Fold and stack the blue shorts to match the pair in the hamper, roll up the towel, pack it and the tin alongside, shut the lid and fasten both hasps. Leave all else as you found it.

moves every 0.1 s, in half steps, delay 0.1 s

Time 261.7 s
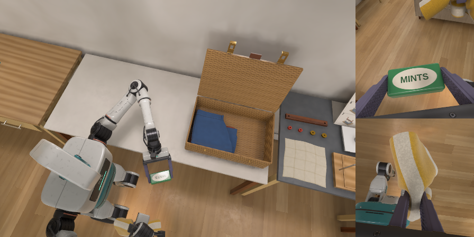C563 R458785249473596508473500404020e425746195 L487793306515575436402500478109e455749421

B547500500
B551500501
L500500500 B556500501
B560500500
B563500500
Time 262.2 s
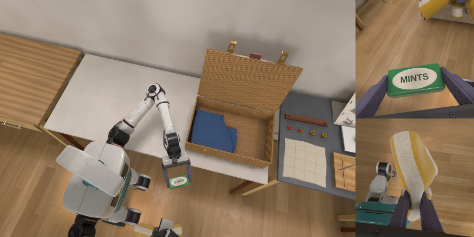C563 R484785243474596508473500404020e452746189 L513793300515575436402500478109e481749415

B565500500
B568500500
B570500500
B571500501
B572500501
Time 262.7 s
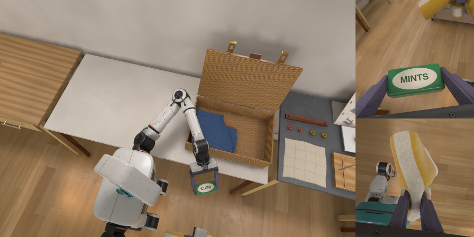C563 R516785235473596508473500404020e487746180 L545793292515575436402500478109e517749406

B572500500
B572500500
B570500500
B569500500
B567500500
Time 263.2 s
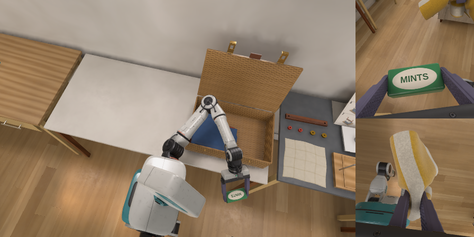C563 R559785225473596508474500404020e526746171 L588793282515575436402500478109e555749397

B564500501
B561500501
B558500500
B554500500
B549500500
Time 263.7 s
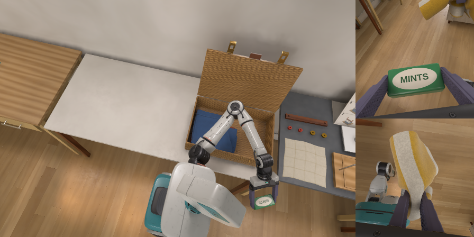C563 R590785218473596508474500404020e560746163 L619793275515575436403500478109e589749389

B544500500
B539500500
B533500500
B528500500
B522500500
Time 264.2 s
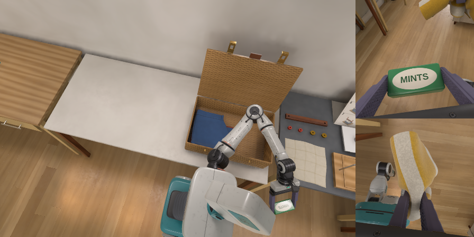C563 R614785212473596508474500404020e583746157 L643793269515575436403500478109e612749383

B516500500
B509500500
B503500501
B500500504
B500500510
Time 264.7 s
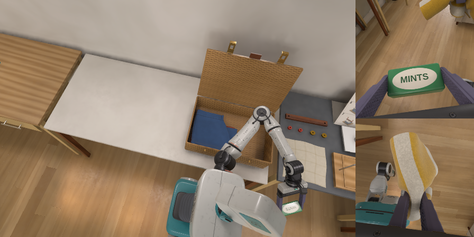C563 R623785210473596508474500403020e591746156 L652793267515575436403500478109e619749382

B500500517
B500500524
R501498502 L501498502 B500500530
B501500536
R501500502 L501500502 B501500542
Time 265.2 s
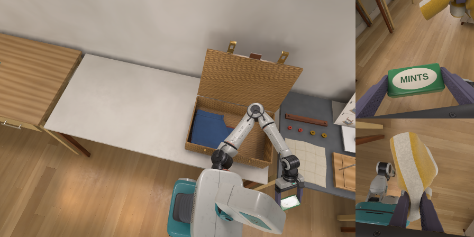C563 R627785215473596506480500402020e599746160 L652793274519575437404500472109e610749387

B500500548
B500500554
B500500559
R500500500500498500500 B500500563
B500500567
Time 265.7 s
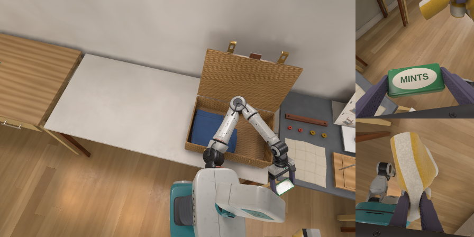C563 R636785231472596501497500400020e619745172 L650793293530575441411500455109e587749398

L498498501 B500500572
R501500502 B500500575
B500500577
B500500579
B500500582
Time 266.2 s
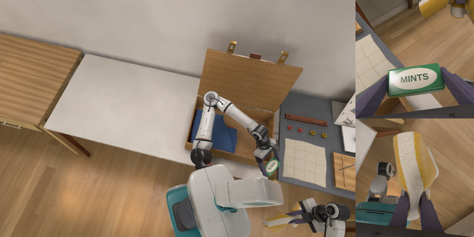C563 R643785258473596493525500403020e644746197 L640793321544575451426500433109e550749405

L499500502 B500500583
B500500583
L500500500 B500500583
B500500583
B500500582
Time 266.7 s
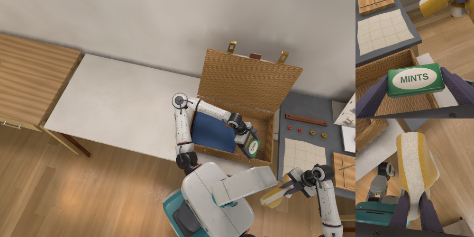C563 R641785293477596484556500417020e662746233 L616793351558575470454500411109e508749400

B500500580
B500500578
B500500576
B500500573
B500500569
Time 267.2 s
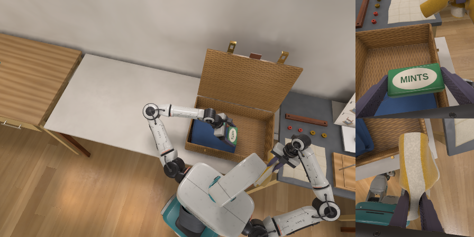C563 R630785321483596478579500438020e668746270 L589793370565575489483500401109e470749384

B500500565
B500500560
B500500555
B500500550
L502500499 B500500545
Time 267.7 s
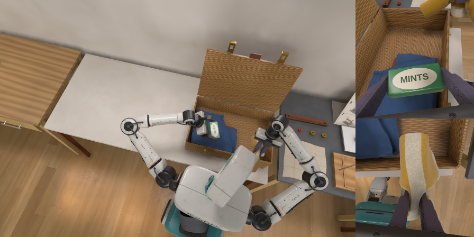C563 R617785339488596475590500457020e664746300 L566793377566575503505500400109e445749363

B500500539
R502500499 B500500532
B500500526
L502498499 B500500520
B500500513
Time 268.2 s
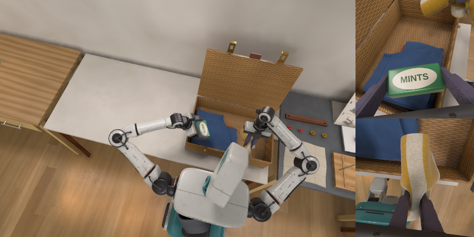C563 R605785350492596473596500472020e659746317 L549793380564575514521500402109e434749348

R501498498 B500500506
hold
hold
R500500500
L500500500
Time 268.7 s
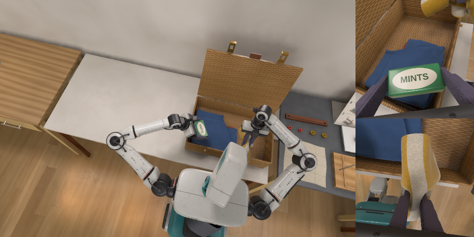C563 R604784351493596473597500475020e658746319 L546793380564575515523500403109e432749345

hold
hold
hold
hold
hold
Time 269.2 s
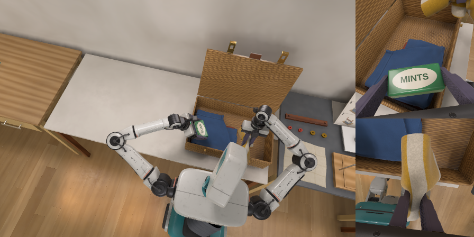C563 R604785351493596473597500475020e658746319 L546793380564575515523500403109e432749345

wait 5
R525502516503500497500e502492493 L516502504500506500500
R549506535505498495500e505486486 L531504508500512500500
R557510543507498494500e502480485 L538506511500516500500
R555512541506500492500e498476486 L538506511500516500500
R552512540506500492500e496474486 L539508512500514500500
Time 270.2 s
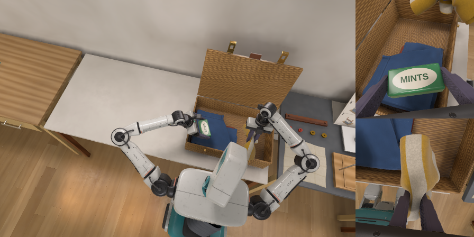C563 R613786359496597477597498475020e659743317 L553794382565576509514500401109e437748350

R550514540507498494500e493474489 L541508514502514499500
R551516542505498495500e488476495 L543510515501516498500
R551518544502498493500e482478503 L544512517499518498500
R550522547502500493500e482486509 L545514521500518500500
R547526545502500493500 L546516523500518500500
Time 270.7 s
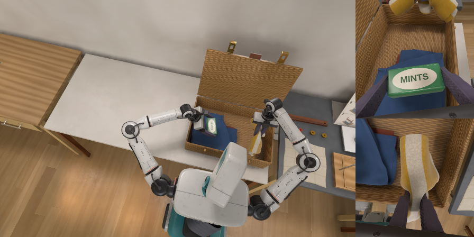C563 R627791371502598480597493475020e656737316 L564797386566575498498500400109e448749359

R539530537 L544516519502516499500
R529532530500498494500 L540514516502516499500
R518532520500500494500 L535512513499512498500
R509536512498500494500 L528512511499508498500
R506542509497500495500 L527512509502506499500
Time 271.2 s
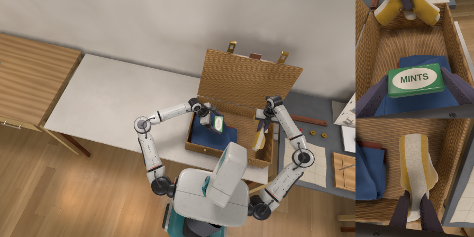C563 R635798379505598480596490475020e653739321 L575801390565575489484499401109e462753367

R506544507497500495500 L527510507502506499500
R505546505497500495500 L522510506500506500500
R503550505497500495500 L520510505500506500500
R501554504495500497500 L518510504500506500500
R502552501495500497500 L513510503500506500500
